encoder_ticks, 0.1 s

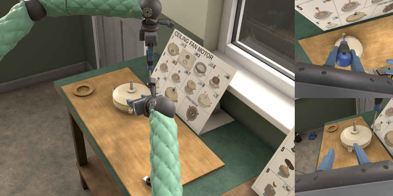R joints 78 48 -69 111 -58 46 -39, 736 -26 163, 2 91 -41, 100 -3 0, 52. L joints 115 30 -104 79 -69 93 19, 894 140 229, 0 0 -100, -46 -89 0, 32. Torso joints 456. Base. Camera 259 -941 936, 40 70 -60, 87 -50 0
2933,2594,1264,3310,1386,2575,1608,52,3360,2387,861,2943,1266,3103,2265,32,456,0,0,2048

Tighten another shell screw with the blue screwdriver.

2933,2594,1264,3310,1386,2575,1608,52,3376,2382,835,2943,1281,3090,2572,23,456,0,0,2048
